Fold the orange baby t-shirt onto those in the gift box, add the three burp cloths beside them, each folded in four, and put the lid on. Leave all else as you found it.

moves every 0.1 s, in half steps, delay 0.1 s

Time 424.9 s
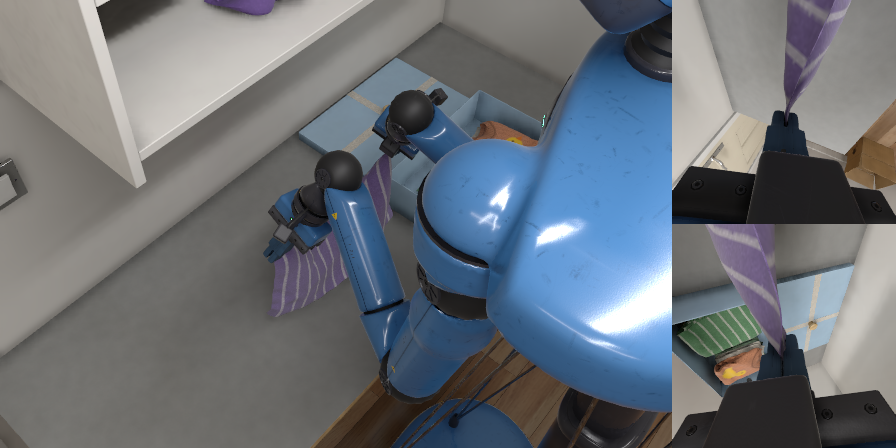C552 R532763503496587550420468550006e599750446 L475763435451587495564532430002e533749373

hold
hold
hold
hold
hold
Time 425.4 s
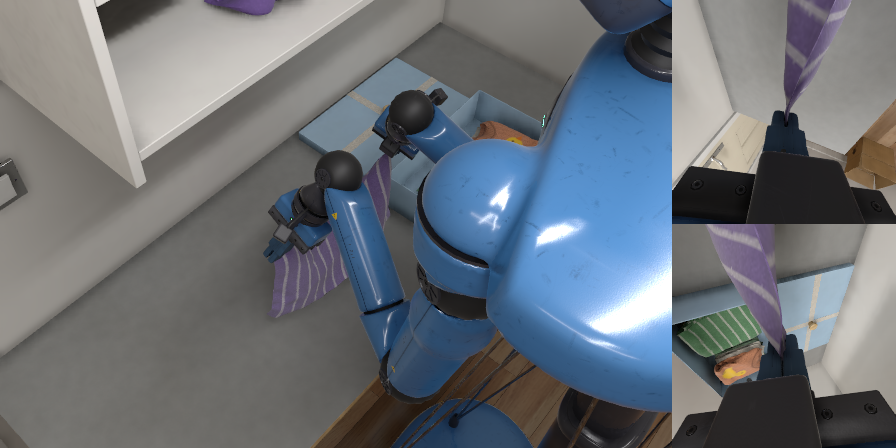C552 R532763503496587550420468550006e599750446 L475763435451587495564532430002e533749373

hold
hold
hold
hold
hold
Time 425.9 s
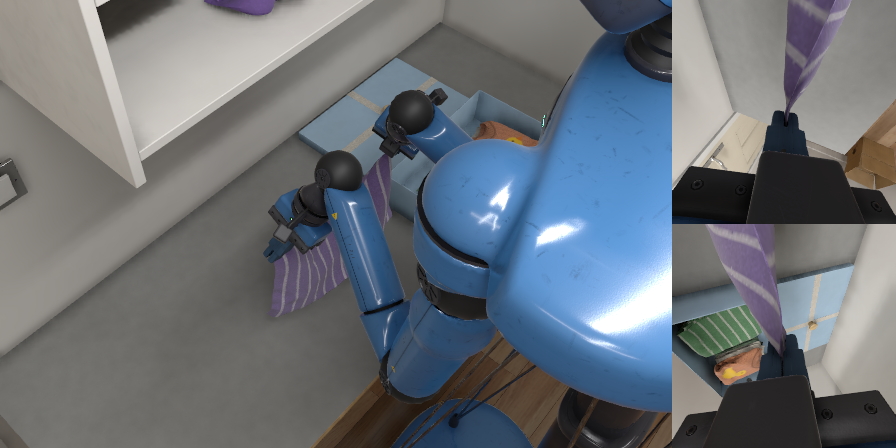C552 R532763503496587550420468550006e599750446 L475763435451587495564532430002e533749373

hold
hold
hold
hold
hold
hold
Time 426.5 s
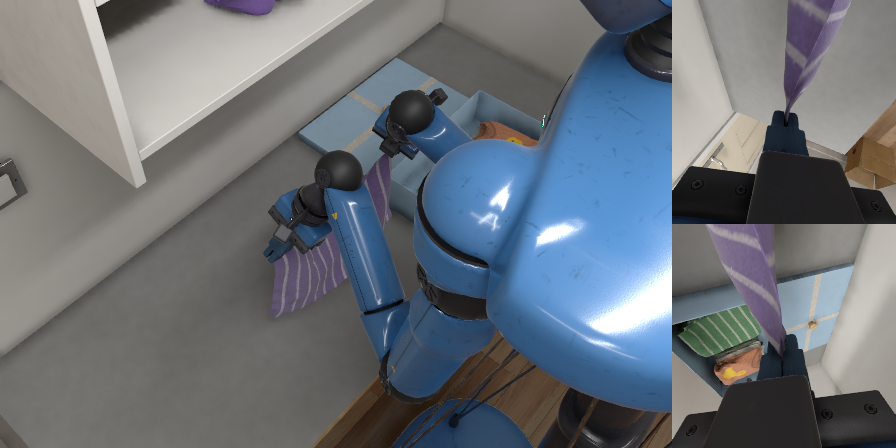C552 R532763503496587550420468550006e599750446 L475763435451587495564532430002e533749373

hold
hold
hold
hold
hold
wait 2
